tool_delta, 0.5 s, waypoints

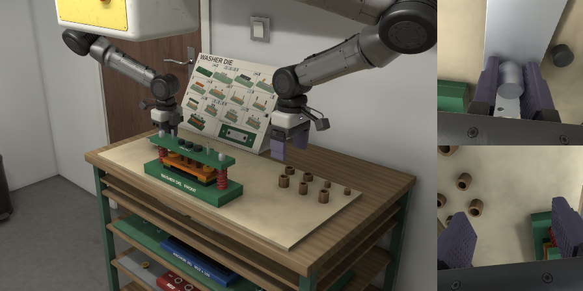R 170 455 1039, 0 100 0, -69 0 -72, 80. L -173 568 1401, 0 100 0, 70 0 71, 25. Base. Camera 635, 0 39 92, 100 1 0

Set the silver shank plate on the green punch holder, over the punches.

R500499500500500500500 L390451367500499499490 B500500500
